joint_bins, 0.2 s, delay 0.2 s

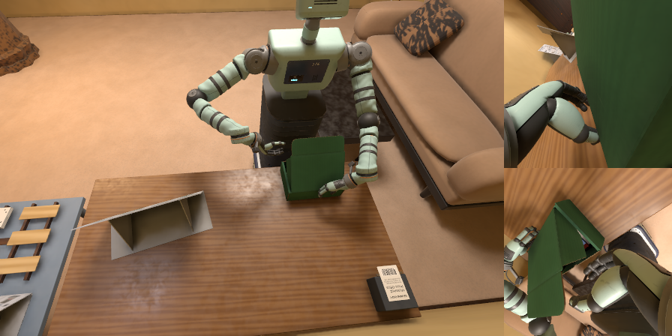R joints 37 69 -31 112 139 -74 145, 423 -150 988, -2 100 0, -8 0 -100, 42, tips 13 12 104, 17 67 105, 3 66 105. L joints 56 19 -26 57 99 -86 -36, 580 48 830, 1 -11 -99, -12 99 -11, 44, tips 13 -10 105, 17 -68 105, 3 -67 105. Torso joints 240. Base. Camera 1016 -349 1769, -54 7 -84, 10 100 2

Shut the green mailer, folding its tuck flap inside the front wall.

137 118 121 131 114 134 141 58 128 129 128 128 127 128 128 126 128 128 128 128 128 128 128 128 141 128 128 128 128 128 128 128 128 128 127 128 128 128
